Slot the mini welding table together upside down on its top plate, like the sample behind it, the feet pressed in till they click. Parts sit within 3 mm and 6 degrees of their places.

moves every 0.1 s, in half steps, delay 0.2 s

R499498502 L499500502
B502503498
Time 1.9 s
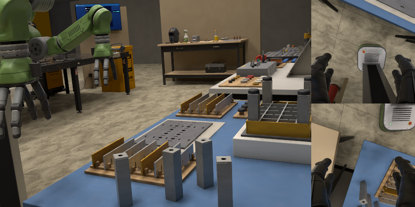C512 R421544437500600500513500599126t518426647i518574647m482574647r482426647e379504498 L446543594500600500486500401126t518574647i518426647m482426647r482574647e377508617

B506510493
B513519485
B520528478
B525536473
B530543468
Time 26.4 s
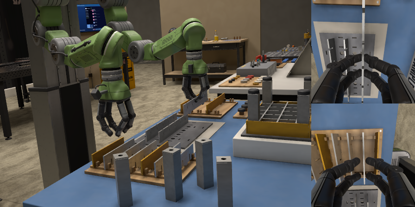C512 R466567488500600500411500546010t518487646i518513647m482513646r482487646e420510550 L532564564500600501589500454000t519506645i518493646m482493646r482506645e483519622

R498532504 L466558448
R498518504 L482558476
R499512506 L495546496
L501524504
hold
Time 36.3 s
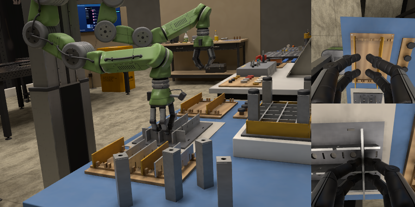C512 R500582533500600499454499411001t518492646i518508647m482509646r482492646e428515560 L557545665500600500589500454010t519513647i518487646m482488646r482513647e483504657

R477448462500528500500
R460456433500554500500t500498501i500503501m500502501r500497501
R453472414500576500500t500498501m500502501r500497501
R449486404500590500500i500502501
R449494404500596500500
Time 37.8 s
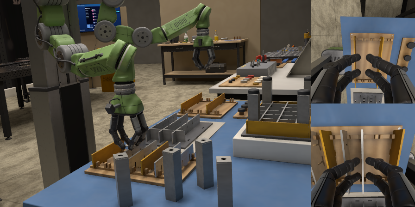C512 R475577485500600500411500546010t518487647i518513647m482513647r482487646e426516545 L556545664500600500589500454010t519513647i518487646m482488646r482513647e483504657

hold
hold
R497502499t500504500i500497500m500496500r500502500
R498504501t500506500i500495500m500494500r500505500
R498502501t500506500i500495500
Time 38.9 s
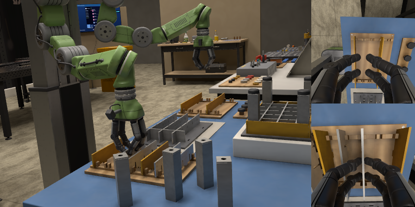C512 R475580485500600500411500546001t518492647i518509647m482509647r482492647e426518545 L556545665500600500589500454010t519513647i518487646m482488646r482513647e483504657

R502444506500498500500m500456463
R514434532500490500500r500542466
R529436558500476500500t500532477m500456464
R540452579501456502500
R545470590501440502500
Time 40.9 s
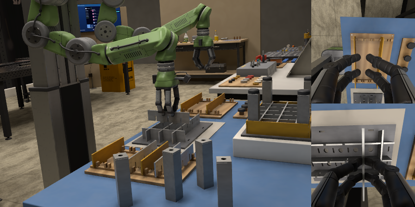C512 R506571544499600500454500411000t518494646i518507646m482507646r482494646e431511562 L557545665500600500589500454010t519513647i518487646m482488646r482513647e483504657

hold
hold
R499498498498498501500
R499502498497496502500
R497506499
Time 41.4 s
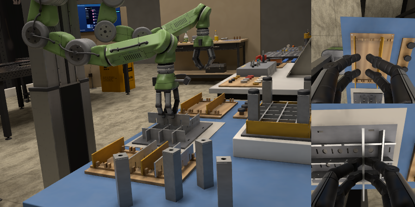C512 R506572544500600500454500411000t518494646i518507646m482507646r482494646e430512562 L557545665500600500589500454010t519513647i518487646m482488646r482513647e483504657

R497508499
R497508499
R498508501t500531478i500456463r500542465
R498508501
R497508499
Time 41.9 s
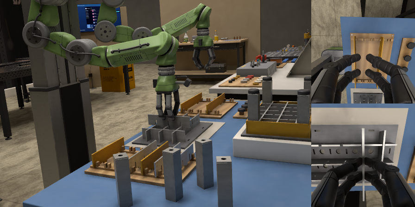C512 R506574544499600498456498410000t518494646i518507646m482507646r482494646e431512562 L557545665500600500589500454010t519513647i518487646m482488646r482513647e483504657

R497510499
R497510499
R497510499
R497508499
R497508499
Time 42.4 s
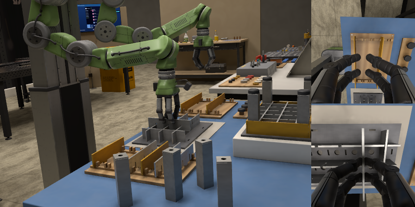C512 R506577544499600498456498410000t518494646i518507646m482507646r482494646e431514562 L557545665500600500589500454010t519513647i518487646m482488646r482513647e483504657

R497510499
R497510499
R497508499
R498508501
R498510501
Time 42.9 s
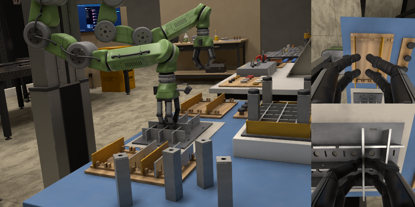C512 R506580544499600498456498410000t518494646i518507646m482507646r482494646e431515562 L557545665500600500589500454010t519513647i518487646m482488646r482513647e483504657

R497510499
R497512499
hold
R497512499
hold
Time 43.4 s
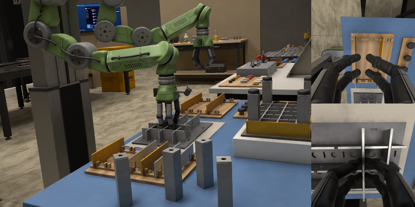C512 R506582544500600498456498410000t518494646i518507646m482507646r482494645e431515562 L556545665500600500589500454010t519513647i518487646m482488646r482513647e483504657

hold
R497510499
R497506499
R497500499504498499500
R497496499
R497494499503500498500
R497496499
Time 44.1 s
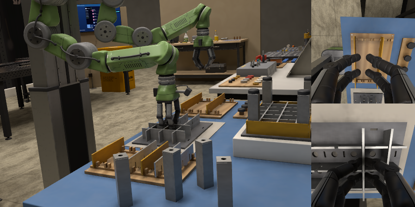C512 R506581544500600500456500410000t518494646i518507646m482507646r482494645e431515562 L557545665500600500589500454010t519513647i518487646m482488646r482513647e483504657

R498500501498500501500
R498500501487500506500
R499500503483500507500
R498500501
R497500499503500501500
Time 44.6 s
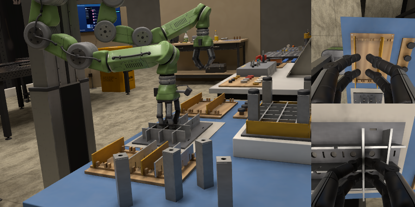C512 R506581544498600495456494410000t518494646i518507646m482507646r482494645e431515562 L556545665500600500589500454010t519513647i518487646m482488646r482513647e483504657

R496500498509500496500t500531479
R496502498511500495500
R497506499
R497506499
hold
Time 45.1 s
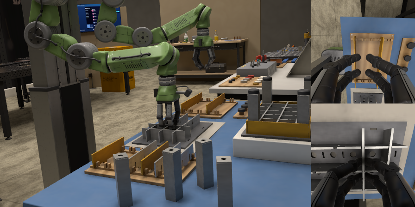C512 R506582544499600498456498410000t518494646i518507646m482507646r482494645e431516562 L557545665500600500589500454010t519513647i518487646m482488646r482513647e483504657

R497502499
hold
L497498499
Rt500521488i500468479m500468479r500531480
R497500499t500505498i500491497m500491497r500508497
R497498499t500499500i500501500m500501500r500499500
R498498501t500499500i500501500m500501500
R497490499t500499499i500501499m500502499r500499499
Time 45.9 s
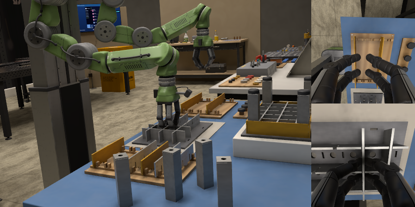C512 R506583544499600498456498410000t519494646i518507646m482507646r482493646e431516562 L556545665500600500589500454010t519513647i518487646m482488646r482513647e483504657

R496470498t500498499i500501499m500502499r500499499
R494452487499504498500t500497499i500502499m500502499r500498499
R484452461499520498500i500503500m500503500r500498500
R473460429500540500500t500498501
R464472402500562500500r500498501
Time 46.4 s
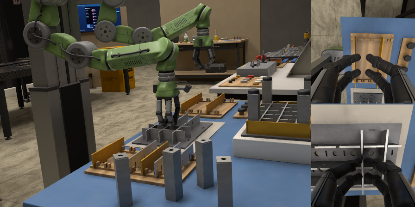C512 R506577543500600498455498411004t519490646i518510646m482510646r482490645e430514562 L557545665500600500589500454010t519513647i518487646m482488646r482513647e483504657

R461484389500578500500t500499501
R460494388500586500500
R460496388499590498500t500499500
R459500390499590498500
R460502392500588500500
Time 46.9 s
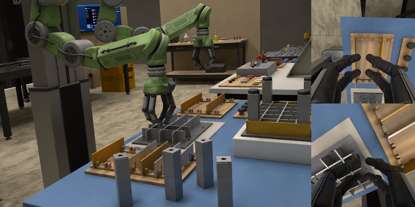C512 R497570517500600499412499452008t519488647i518512646m482512646r482488646e429513555 L556545665500600500589500454010t519513647i518487646m482488646r482513647e483504657

R462504391500584500500
R462510395499574498500
R469518417499556498500
R479524442498538501500
R489528472498520501500
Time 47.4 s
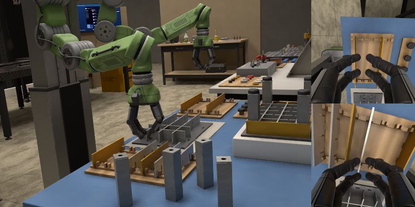C512 R486572488500600500404500529009t519487647i518512646m482512646r482488646e432514543 L556545665500600500589500454010t519513647i518487646m482488646r482513647e483504657

R496528493
R498522501497502499500
R499514503
R498506501
R498502501
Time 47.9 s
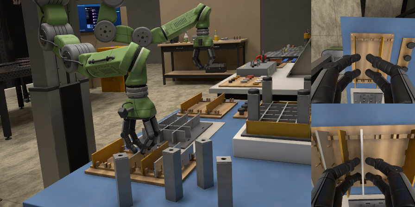C512 R483579480500600500411500546009t519487647i518512646m482512646r482488646e433516538 L556545665500600500589500454010t519513647i518487646m482488646r482513647e483504657

hold
hold
R498500501t500504500i500498500m500497500r500503500
R498502501t500505500i500496500m500496500r500504500
Rt500505500
Rt500505500i500496500m500496500r500504500
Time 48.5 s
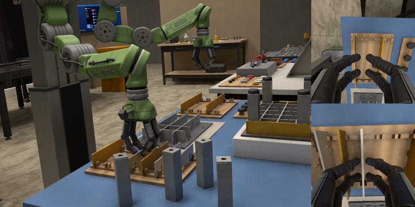C512 R484580480500600500411500546009t519488647i518512646m482512646r482488646e433516539 L556545665500600500589500454010t519513647i518487646m482488646r482513647e483504657

Rt500501500i500496500m500501500r500504500
Ri500499500m500499500r500501500
R498496501t500513493i500482491m500481490r500518491
R498486501t500526484i500466477m500464476r500534477
R498464501t500533476i500457464m500456464r500543464
R501442509500498500500t500532478i500458466m500457466
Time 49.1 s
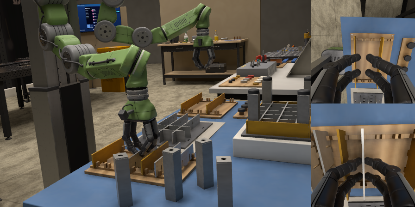C512 R484580480500600500411500546000t519492647i518509646m482509646r482492647e433516539 L556545665500600500589500454010t519513647i518487646m482488646r482513647e483504657

R511432536500490500500t500531478r500541466
R523436568500478500500m500458467r500541467
R534452595501458502500
R539472611501440502500
R540486612503430501500
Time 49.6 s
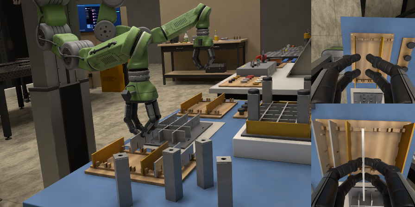C512 R486567487501600499408501539000t519494645i518507645m482507645r482494645e432513543 L556545664500600500589500454010t519513647i518487646m482488646r482513647e483504657

R538492609503428501500
R537496603503428501500
R534500600502426499500
R534500599502426499500
R535500601502428499500
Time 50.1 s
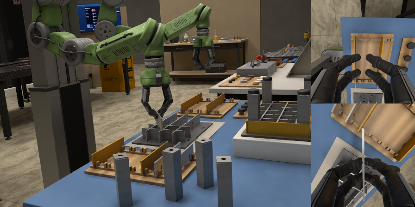C512 R497563516500600499403500478000t519494645i518507645m482507645r482494645e431511554 L556545665500600500589500454010t519513647i518487646m482488646r482513647e483504657

R537504607503430501500
R538508609503432501500
R534514595502444499500
R524522573502460499500
R513530542502478499500
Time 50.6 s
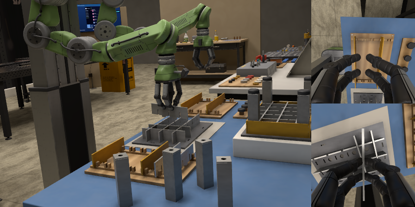C512 R508564545500600500438500422000t519494645i518507645m482507645r482494645e433510561 L556545665500600500589500454010t519513647i518487646m482488646r482513647e483504657

R503534515
R498522501
R497506499501500497500
hold
hold
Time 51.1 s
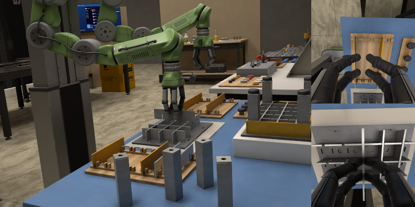C512 R512571555499600500454500411000t519494645i518507645m482507645r482494645e435513564 L557545665500600500589500454010t519513647i518487646m482488646r482513647e483504657

R497500499498500501500
R497502499497498502500
R497502499497496502500
R497506499
R497508499
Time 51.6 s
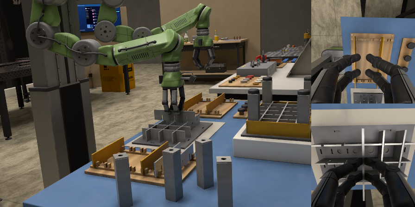C512 R512572555499600499455499411000t519494645i518507645m482507645r482494645e435513564 L556545665500600500589500454010t519513647i518487646m482488646r482513647e483504657

R497508499
R499508498
R497510499
R497510499
R497508499
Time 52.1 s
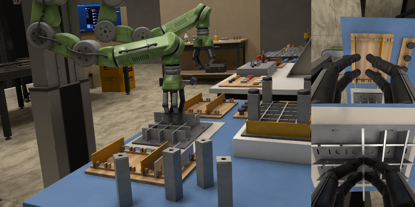C512 R512575555499600498456498410000t519494645i518507645m482507645r482494645e436514564 L556545665500600500589500454010t519513647i518487646m482488646r482513647e483504657

R497508499
R497510499t500530479i500458466r500541466
R497510499
R497508499
R497508499
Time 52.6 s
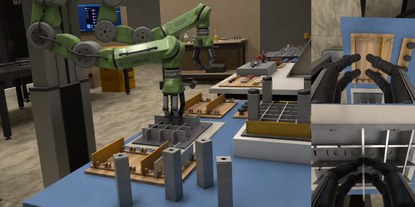C512 R512578555499600498456498410000t519494645i518507645m482507645r482494645e436515564 L557545665500600500589500454010t519513647i518487646m482488646r482513647e483504657

R497510499
R497510499
R497508499
R497508499
R497508499
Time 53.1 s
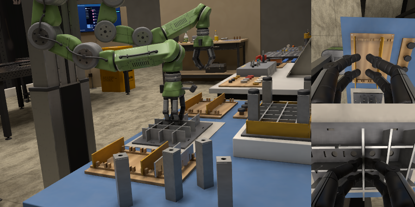C512 R512581555499600498456498410000t519494645i518507645m482507645r482494645e436516564 L557545665500600500589500454010t519513647i518487646m482488646r482513647e483504657

R497506499
hold
hold
hold
Rt500516491i500475486m500476487r500524486
